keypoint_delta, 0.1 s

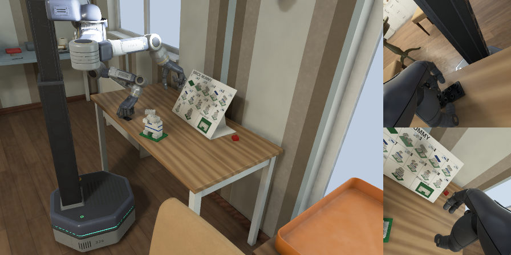R -63 441 1249, 0 100 0, 87 0 49, 53, tips 15 13 124, 24 81 125, 6 81 125, -10 40 66, -21 39 60. L -352 757 1533, 0 100 1, 65 0 76, 27, tips 16 -18 106, 16 -76 108, 6 -44 74, -10 -40 66, -21 -39 60. Base. Camera 765, 3 46 89, 100 -6 0

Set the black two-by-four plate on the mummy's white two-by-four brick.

R500500500503500502496500498t500500500i500500500m500500500r500500500l500500500 L500508500503501504497501498t500500500i500500500m500500500r500500500l500500500 B500500500
